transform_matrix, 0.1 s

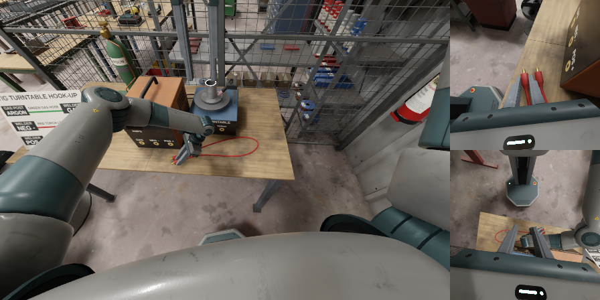R 454 -14 533, -18 4 -98, 17 99 1, 40. L 558 163 34, -12 63 -76, 98 20 1, 20. Base. Head -9 55. Camera 128 -12 707, 56 -9 -82, -16 -99 0
right matrix: -0.970 0.170 -0.175 0.454 0.165 0.985 0.043 -0.014 0.180 0.012 -0.984 0.533; gripper: 0.040
left matrix: -0.155 0.980 -0.123 0.558 0.748 0.197 0.633 0.163 0.645 0.006 -0.764 0.034; gripper: 0.020
base: 0.000 0.000 0.000
head: -0.161 0.961

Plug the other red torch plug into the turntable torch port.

right matrix: -0.924 0.302 -0.235 0.477 0.288 0.953 0.090 -0.009 0.251 0.016 -0.968 0.507
left matrix: -0.181 0.979 -0.088 0.546 0.787 0.198 0.585 0.155 0.590 0.036 -0.806 0.051; gripper: 0.000
